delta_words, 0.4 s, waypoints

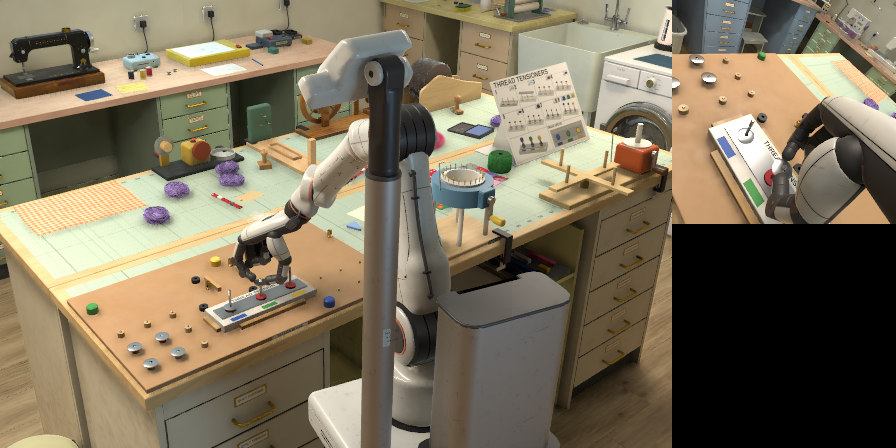R -180 965 1605, -5 99 -11, -93 0 38, 11, tips 24 43 155, 25 87 157, 9 64 89, -14 61 79, -31 59 72. Base. Camera 1042, 0 45 89, 100 0 0

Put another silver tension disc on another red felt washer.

R down 34 away 1 close 11t501510496i502491496m500500500r500500500l501500501 B500500500
